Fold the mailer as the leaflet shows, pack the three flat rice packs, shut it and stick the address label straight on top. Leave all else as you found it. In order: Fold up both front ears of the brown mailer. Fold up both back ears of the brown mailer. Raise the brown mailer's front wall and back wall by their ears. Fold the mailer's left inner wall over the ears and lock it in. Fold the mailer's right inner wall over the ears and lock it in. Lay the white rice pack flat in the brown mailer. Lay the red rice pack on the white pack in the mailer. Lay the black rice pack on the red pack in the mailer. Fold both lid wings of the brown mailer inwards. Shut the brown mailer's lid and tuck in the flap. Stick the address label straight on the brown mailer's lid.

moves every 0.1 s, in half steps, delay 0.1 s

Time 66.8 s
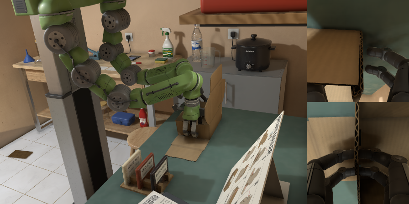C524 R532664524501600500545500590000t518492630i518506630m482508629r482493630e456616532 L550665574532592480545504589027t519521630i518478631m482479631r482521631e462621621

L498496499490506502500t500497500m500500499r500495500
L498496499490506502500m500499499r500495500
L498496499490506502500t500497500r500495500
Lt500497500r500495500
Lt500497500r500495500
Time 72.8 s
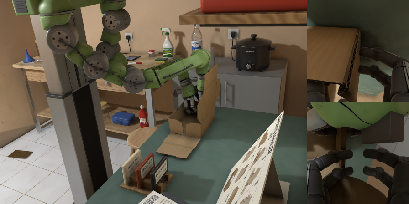C524 R558647577519593532532464588016t518485629i518517631m482517631r482483631e471603546 L544664577528591470549513586007t519509628i518486628m482486628r482508629e456622624

Rt500495503
Rt500494504r500498501
Rt500493505r500497501
R497506500r500497502
R497492503500498500500t501492506
R499492507501496498500t501492506
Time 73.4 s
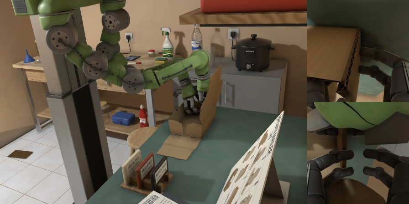C524 R558647576519593531532464588015t518486628i518517631m482517631r482484630e471603546 L544665577528591469549514586007t519509628i518486628m482486629r482508629e456622624

R500506510501494498500t501493504
R498520509t500496502r500501499
R496532502500496500500t500497502
R493540497
R491546492 Lm500504497
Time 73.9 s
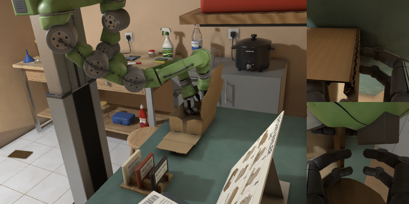C524 R559647578518593532529464589017t519484629i518517631m482517631r482483631e472602547 L544664577528591470549513586007t519509628i518486628m482487628r482509629e456622624

R491548492t500492507 Lr500490493
Rt500489509r500496503
Rt500487510 Li500502499m500503498
Rt500485511r500492506
Rt499483512r500491506 Lr500489492
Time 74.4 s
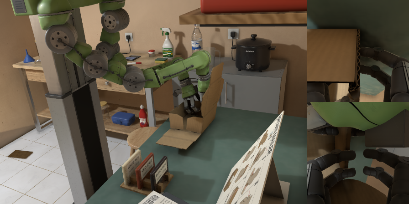C524 R559648577519593531528465589011t519490625i518517631m482517631r482488627e472602547 L544664577528591469549514586007t519509628i518487628m482488627r482510629e456622624

R491542495t499482513r500490507 Li500501499m500501499r500494496
R489542491t499480513r500489507 Lt500501500i500501500m500501500r500499500
R489542488t499479513r500489507 Li500499500m500499500r500501500
R489544486t499478513r500488506 Lt500502500i500498500m500498500r500502500
R489546486t499478513r500489506 Lt500502500i500497500m500497500r500502499
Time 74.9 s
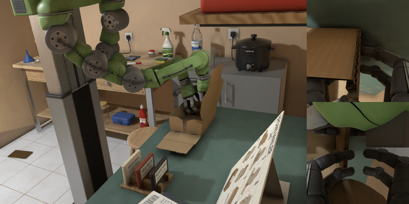C524 R558648577519593531528465589014t518487627i518517631m482517631r482485630e472602547 L543664577528591469549514586009t519511629i518486628m482487628r482511630e456622624

R490548487503500503500r500489505 Lt500503500i500496500m500497500r500503500
Rt500479511 Lt500508501i500493501m500492500r500508500
Rr500491504 Lt500508501i500494502m500493501r500508501
R492550491t500479511 Li500497502m500494502
Rt500479511 Lm500499502
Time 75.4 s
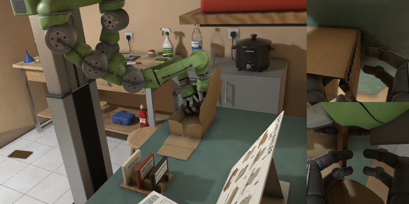C524 R557647576518593531529465589016t518485629i518517631m482517631r482483631e471603546 L543664577528591469550514586022t519518630i518480629m482480629r482517630e456622624

Rt500478511 Lt499501501
hold
R492550491r500492503 Lr500501500
Rt500477511
hold
Rt501476512 L507504495
L508506493
hold
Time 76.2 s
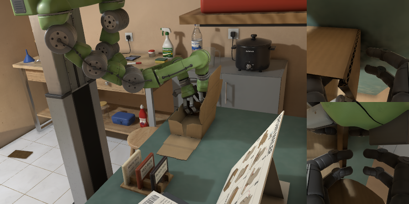C524 R558647576518593531529465589016t518485629i518517631m482517631r482482631e472602546 L543664577528591469550514586026t518521631i518479630m482479630r482521630e456622624

Rt500475512r500494503
hold
Rr500495502
R490554490t500491505i500499500m500499500r500501500
R490560490t500498501i500496498m500496498r500506497 L504502498
R490564490t500501500i500492496m500492496r500508496
R491564492t500499502i500491495m500491495r500507498
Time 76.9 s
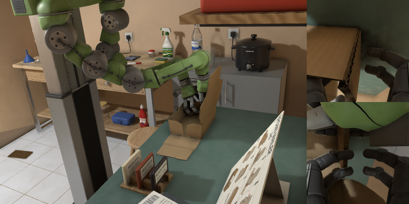C524 R557648575518594530529465589011t519489626i518516630m482516630r482485628e471603546 L544664576528591469550514586026t518521631i518479630m482479630r482521630e457622624

R490558497t500495506i500495498m500495498r500500503
R490550500t500492510i500500501m500501501r500493508
R490546500503500503500t500489512i500503502m500502502r500489511
R488544498i500504502m500503501r500488511
Rm500503501r500487511
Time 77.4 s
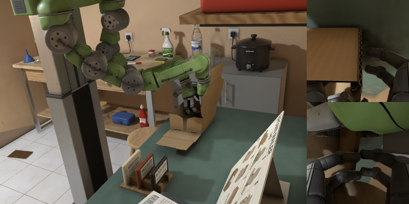C524 R558651574520593531528464589000t518497618i518510628m482511628r482498618e470604545 L544664576528591469550514586026t518521631i518479630m482479630r482521630e457622624

Rt500487512i500503501
R488538498m500502501r500486511
R490522502i500502501m500502501
R492514504
R492518504
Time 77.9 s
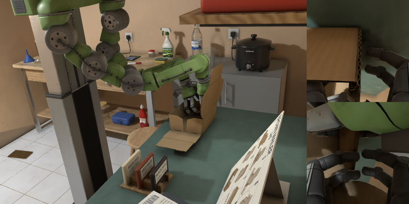C524 R558650574519593532529464589004t518494620i518514630m482515630r482495621e470604545 L544664576528591469549514586026t518521631i518479630m482479630r482521630e457622624

R492522501i500501500
hold
Rm500501500
R491524498t500492507 Lt500495500i500504500m500505500r500495500
R490524497 L498500499
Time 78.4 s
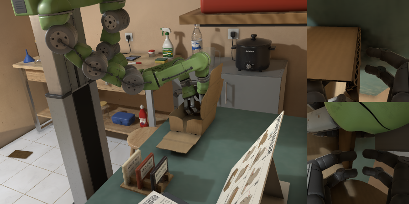C524 R558649575519593532529464589008t518491623i518516630m482516630r482491625e471604545 L544664576528591469549514586026t518521631i518479630m482479630r482521630e457622624

R489524494 Li500504500m500505500r500495500
R489524494 L498500499t500497500i500504500m500505500r500495500
R489522494 L498500499i500504500m500505500r500495500
R489522494 L498500496t500497500i500504500m500505500r500495500
Rr500493505 Lt500497500i500504501m500505500r500495500
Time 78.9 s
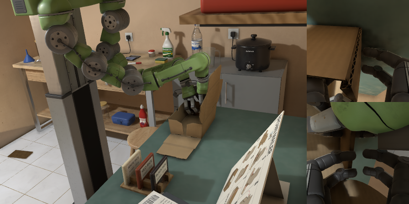C524 R557649574519593532529464589010t518490624i518516630m482516630r482491625e470604545 L544664576528591469550514586015t518515631i518484630m482485631r482515630e456622624

R490522497 Lt500496500i500504501m500499500r500495500
Lt500496500i500505500m500499500r500501500
Lt500501500i500505500r500501500
Lt500500499i500503498m500505498r500497498
Lt500499498i500503497r500495498
hold
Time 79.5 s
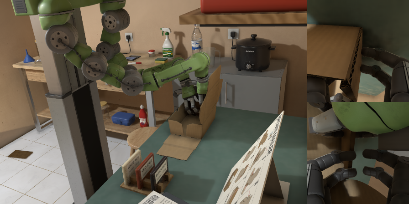C524 R557649573519593532528464589009t518490624i518516630m482516630r482490626e470605545 L544664576528591469549514586007t518512631i518489631m482488630r482511631e456622624

Lm500503499
hold
hold
Li500503499
L497498500
L494498501
hold
Li500503498
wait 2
R491502498t500492506i500502500m500501500r500492505
R491482498t500488507i500506501m500506501r500488505
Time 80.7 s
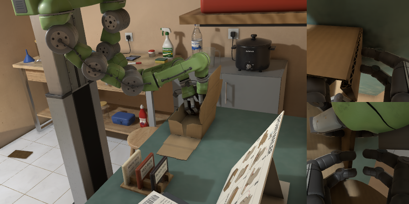C524 R557649573519593532529464589009t518490624i518516630m482516630r482490626e470605545 L544664576528591469549514586007t518512630i518489631m482488631r482511631e456622624

R493476497t500484506i500511501m500511501r500484504
R493476492499502502500t500487503i500511500m500511500r500487501
R487484482489508507500r500491500
R483490473482514513500
R478500470476516517500i500502500 Lt500499500
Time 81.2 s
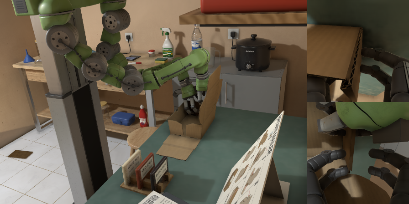C524 R555645571517594529532467589039t518472632i518527630m482527631r482473631e470604545 L543664576528591469549514586007t518512630i518489631m482488631r482511631e456622624

R481504469475516518500t500500499m500501500
R483506471473514517500
R484504475472508516500
R487508482477504512500
R492512488487502507500
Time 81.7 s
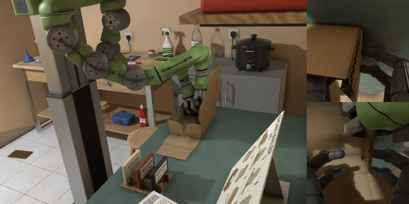C524 R551646563505600506546492589041t518471631i518529630m482529631r482471630e473599548 L543664576528591469549514586007t518512630i518489631m482488631r482511631e456622624

R494522495493500502500
R495526496
R497528497
R497528497
R495528496i500502502
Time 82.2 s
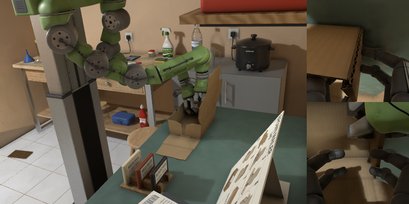C524 R550650562502600500546499589040t518471631i518528629m482528630r482471630e473599549 L543664576528591469549514586007t518512631i518489631m482488631r482511631e456622624

Rm500502502
Ri500503504m500503503
Ri500504505
Rm500504504 Lt500499500i500502499r500497498
Ri500505506 Lt500499500i500501500m500501500r500499500
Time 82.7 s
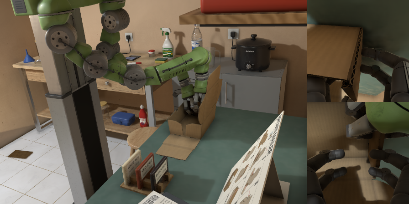C524 R550651562504600501546497589039t518471631i518527628m482527629r482471630e473600548 L543664576528591469549514586007t518512631i518489631m482488631r482511631e456622624

Rm500504504 Lt500501500i500499500m500499500r500501500
R495526496495502506500i500505506m500504504 Lt500501500i500498500m500498500r500501500
R495526496 Lt500502500i500498500m500497500r500502500
Ri500505505m500504503 Lt500503500i500497500m500497500r500502500
Ri500506505m500504503 Lt500506500i500494500m500494500r500506499
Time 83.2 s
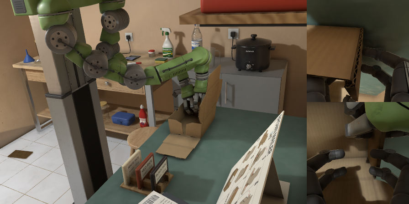C524 R550650562504600502546496589040t518471631i518528630m482528630r482471630e473599548 L543664576528591469550514586010t518513631i518488631m482487631r482513632e456622624

Li500494500r500507499
Rm500504503 Lt500503499r500505499
Lr500502500
hold
Rm500502502
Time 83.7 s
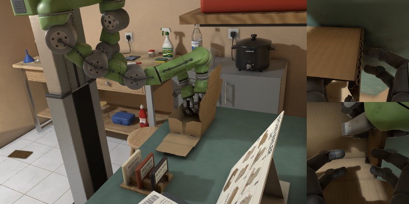C524 R550650562504600502546496589042t518471631i518530631m482530631r482471630e473599548 L543664576528591469550514586022t518519631i518481631m482481631r482520631e456622624

Rm500501501
Ri500499501m500498499
Ri500498500m500497498 Lr500498499
R493504499i500498499m500497498
R494512498i500498498 Lr500497499
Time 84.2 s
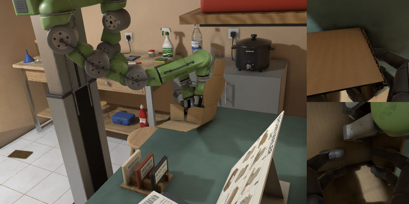C524 R550654561501600500546499589045t518471631i518532634m482532633r482471630e473600549 L544665576528591469549514586022t518519630i518481631m482481631r482521631e456622624

R495516496i500499498m500499499
R497516497i500499498
R497518497i500500498 Lr500496498
R497516497
R497510497i500501499
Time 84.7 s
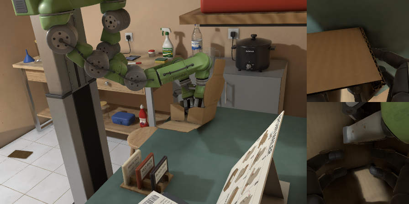C524 R549658561501600500546500589041t518471631i518528631m482529631r482471630e473601548 L543664576528591469549514586022t518519630i518481631m482481631r482521631e456622624

R496504499 Lr500495498
Ri500502500 Li500500499
hold
Lr500495497
hold
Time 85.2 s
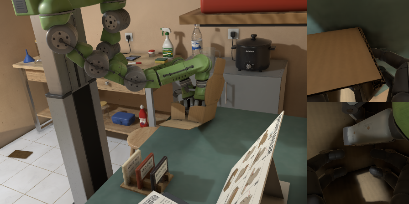C524 R549659561501600500546499589041t518471631i518529630m482529631r482471630e472601548 L543664576528591469549514586022t518519630i518481630m482481631r482520631e456622624

R497498497 Lr500495497
R493496492
R490496487
R488494483 Lr500496498
R488494483
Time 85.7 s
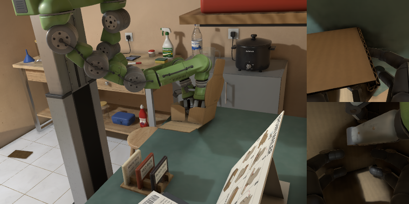C524 R549659560501600500546499589042t518471631i518529630m482529631r482471630e471602548 L543664576528591469549514586022t518519630i518481630m482481631r482519630e456622624

R488494483 Li500500501
R488494483 Lr500497499
R490494484
R488492483i500500501 Lr500502501
R484474479i500499500 Lr500503502
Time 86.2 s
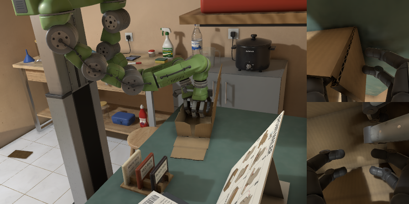C524 R546657555501600500546500589042t518471631i518530630m482529631r482471630e469604546 L543664576528591469549514586022t518519630i518481631m482481631r482516629e456622624

R480452476
R477438474 Lr500502501
R473434470498498499500
R461448456495498496500
R449466439495496493500
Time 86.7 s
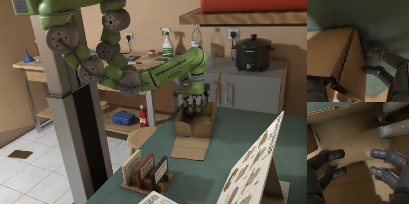C524 R542646549502600499546500589042t518471631i518529630m482529631r482471630e466605543 L543664576528591469550514586022t518519630i518481631m482481631r482519631e456622624

R440482428493496492500
R443486428492496491500
R461494453e459504485 Le501502498
R484498482498498499500e484494495
Re500494500
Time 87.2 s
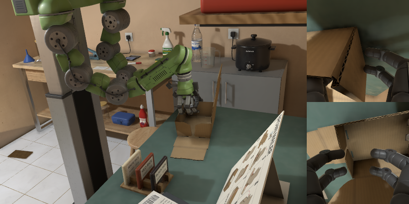C524 R530641534510599495543500590042t518471631i518529630m482529631r482471630e453610538 L543664576528591469549514586022t518519630i518481631m482481631r482519631e456622624

hold
hold
hold
R504504470498488493500t500505500i500495500m500495500r500505500
R512514443496478489500
